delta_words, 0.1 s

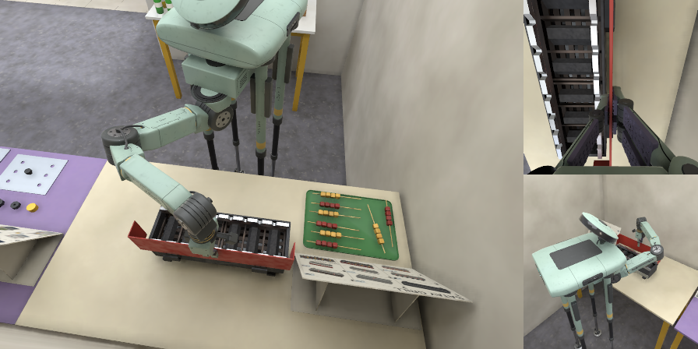R -132 781 257, 0 100 0, -13 0 -99, 3. Base. Camera 985, 2 83 56, 100 -2 0

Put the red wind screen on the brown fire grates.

R down 12 close 3 B500500500
